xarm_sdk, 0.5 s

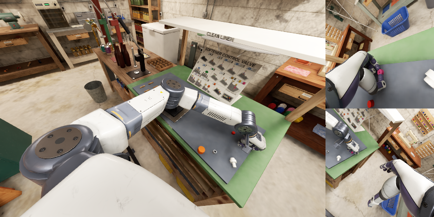R 289 -346 1195, 0 0 -100, 100 0 0, 96, tips 15 -12 123, 21 106 124, 4 106 125, -13 107 122, -28 104 102. L 564 -154 852, 16 5 -99, -26 96 0, 5, tips 18 -31 106, 18 -59 107, 7 -43 73, -10 -40 65, -21 -39 59. Base. Head 37 47. Camera 114 48 1402, 54 41 -73, 60 -80 0
right.set_servo_cartesian([289.4, -345.7, 1194.9, 180.0, 0.0, 90.0])
right.set_gripper_position(850)
right.move_thumb(15.0, -12.0, 123.1)
right.move_index(21.1, 105.6, 124.2)
right.move_middle(4.0, 106.3, 125.3)
right.move_ring(-12.5, 106.7, 121.6)
right.move_little(-28.1, 104.4, 102.2)
left.set_servo_cartesian([563.7, -154.2, 851.8, 179.8, 9.8, -164.7])
left.set_gripper_position(47)
left.move_thumb(17.6, -31.1, 106.0)
left.move_index(18.2, -59.3, 107.3)
left.move_middle(6.5, -43.4, 72.8)
left.move_ring(-10.0, -40.4, 64.9)
left.move_little(-21.4, -39.4, 58.6)
base.move(0.0, 0.0, 0.0)
head.move(37.0, 47.0)

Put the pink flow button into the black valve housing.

left.set_servo_cartesian([564.7, -131.9, 879.7, 179.8, 9.8, -164.7])
left.set_gripper_position(13)
left.move_thumb(17.5, -33.2, 105.2)
left.move_index(18.3, -57.0, 106.4)
left.move_middle(6.6, -43.5, 67.0)
left.move_ring(-10.0, -40.2, 60.9)
left.move_little(-21.0, -39.4, 55.0)
head.move(36.9, 47.0)
